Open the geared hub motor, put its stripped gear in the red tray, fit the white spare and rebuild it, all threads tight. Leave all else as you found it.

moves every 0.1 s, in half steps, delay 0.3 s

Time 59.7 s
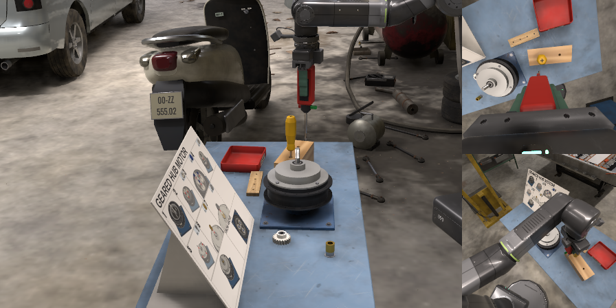C523 R544638672500600501537500593042e634569646

R511496408
R509508433
R508520460
R504522482
R501516496
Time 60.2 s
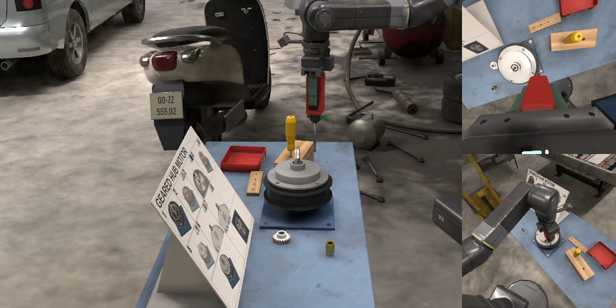C523 R546636646500600501537499593042e638568641

R501506501
hold
hold
hold
hold
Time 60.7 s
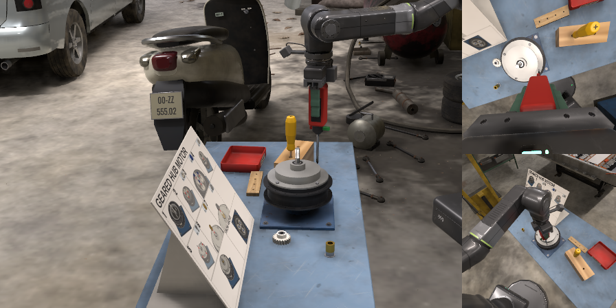C523 R547641641500600500537500593042e638568639

R501498501
R503498503
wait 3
R500500500
R500504500
R503508500
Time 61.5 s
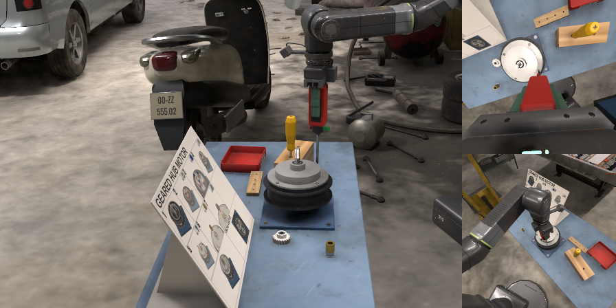C523 R547641641500600500537500593042e638568639

R503510500
R503506500
hold
hold
R503504500
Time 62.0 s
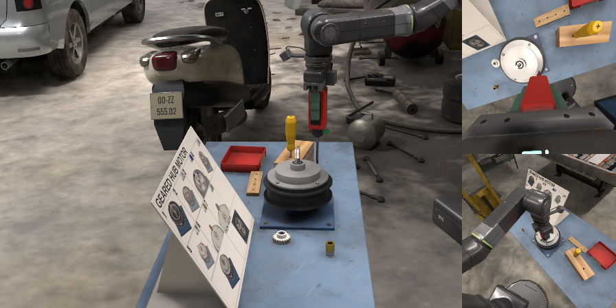C523 R547643641500600500537500593042e638568639

R503508500
R501510499
R500514500
hold
hold
hold
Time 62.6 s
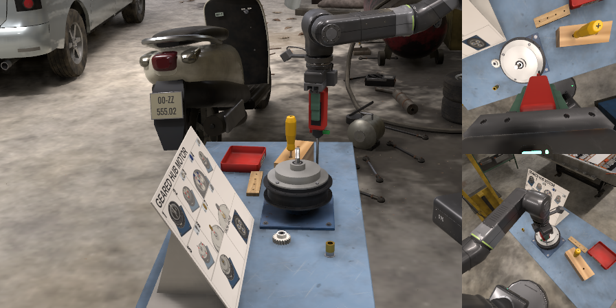C523 R547644641500600500537500593042e638568639

hold
hold
hold
R500512500
hold
